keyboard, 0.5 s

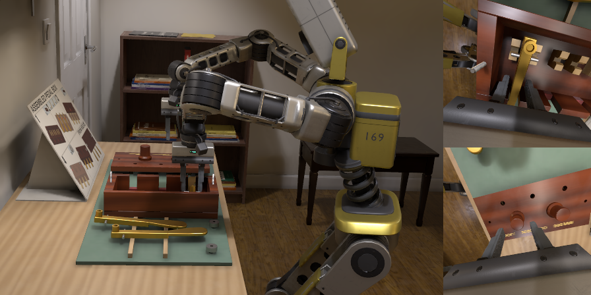R -113 496 1777, 0 100 0, -100 0 -8, 54. L -54 554 1482, 0 100 -1, -100 0 -8, 34. Base. Camera 614, 1 28 96, 100 -5 0

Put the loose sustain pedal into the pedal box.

L> a3 r40 s10 i1 e3
